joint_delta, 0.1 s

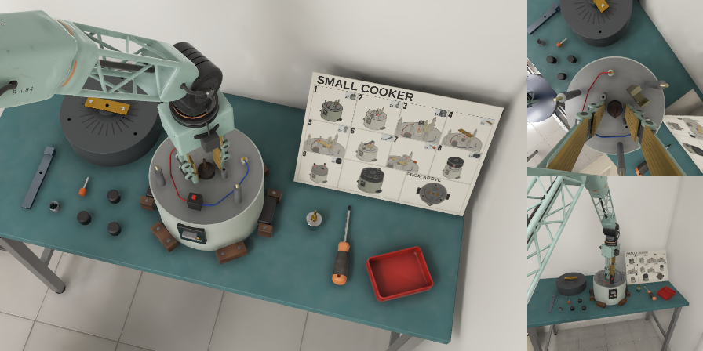R joints 31 43 97 0 39 -76, 727 -415 941, 0 0 -100, 71 -71 0, 52. Torso joints 146. Base. Camera 168 -679 2141, 43 10 -90, 24 -97 0

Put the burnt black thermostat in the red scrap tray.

R500500504500493500500 B500500500
